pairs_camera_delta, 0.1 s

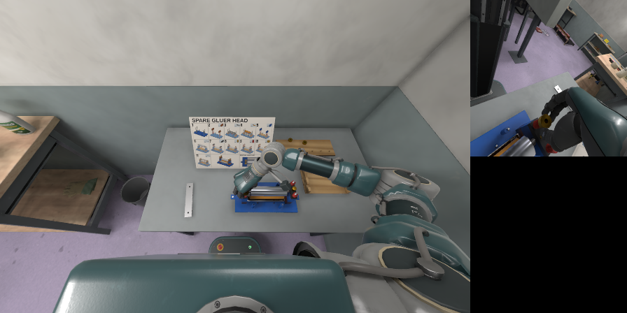R 43 146 647, 2 50 87, -88 42 -23, 15, tips 13 31 123, 24 63 125, 6 59 124, -9 40 59, -21 39 54. Base. Head 0 60. Camera 795, 0 -50 -86

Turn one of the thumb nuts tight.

position x=-1 y=+3 z=-1 rotation rx=+0.0 ry=+13.6 rz=+24.5 grip=-13 thumb thumb_x=+5 thumb_y=+4 thumb_z=-1 index index_x=-1 index_y=-2 index_z=-1 middle middle_x=+0 middle_y=+2 middle_z=+1 ring ring_x=+0 ring_y=+1 ring_z=-3 little little_x=+0 little_y=+1 little_z=-2 | base forward=+0 left=+0 turn_left=+0.0
